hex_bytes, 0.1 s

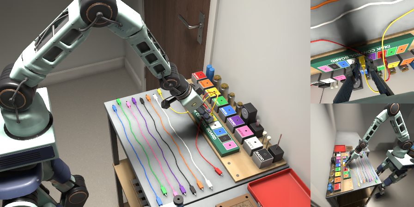R 189 950 985, 53 82 22, -38 -1 92, 20. Base. Camera 1009, 0 67 74, 100 0 0

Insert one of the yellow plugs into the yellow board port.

7FD7F57D8800800800D06800800800
